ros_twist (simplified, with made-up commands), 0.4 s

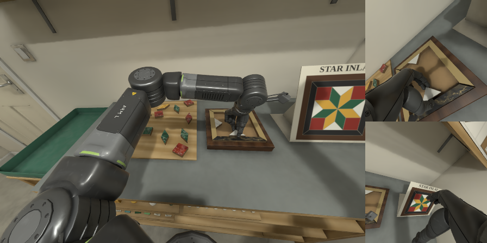R 599 -117 1229, 0 0 -100, 100 0 0, 96, tips 15 -12 123, 21 106 124, 4 106 125, -13 107 122, -28 104 102. L 552 100 893, -22 -13 -97, -83 -49 26, 31, tips 15 -24 124, 23 -70 125, 7 -70 125, -10 -40 66, -22 -40 59. Base. Head 36 35. Camera 136 52 1290, 58 48 -66, 58 -81 -8

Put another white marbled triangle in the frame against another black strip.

right_twist: {linear: {x: 0.000, y: 0.000, z: 0.000}, angular: {x: 0.00, y: 0.00, z: 0.00}}
right_gripper: {position: 0.096}
right_thumb: {thumb_x: 0.000, thumb_y: 0.000, thumb_z: 0.000}
right_index: {index_x: 0.000, index_y: 0.000, index_z: 0.000}
right_middle: {middle_x: 0.000, middle_y: 0.000, middle_z: 0.000}
right_ring: {ring_x: 0.000, ring_y: 0.000, ring_z: 0.000}
right_little: {little_x: 0.000, little_y: 0.000, little_z: 0.000}
left_twist: {linear: {x: -0.014, y: -0.008, z: -0.001}, angular: {x: 0.00, y: 0.00, z: 0.00}}
left_gripper: {position: 0.031}
left_thumb: {thumb_x: 0.000, thumb_y: 0.000, thumb_z: 0.000}
left_index: {index_x: 0.000, index_y: 0.000, index_z: 0.000}
left_middle: {middle_x: 0.000, middle_y: 0.000, middle_z: 0.000}
left_ring: {ring_x: 0.000, ring_y: 0.000, ring_z: 0.000}
left_little: {little_x: 0.000, little_y: 0.000, little_z: 0.000}
cmd_vel: {linear: {x: 0.000, y: 0.000}, angular: {z: 0.000}}
head: {pan: 0.00, tilt: 0.00}
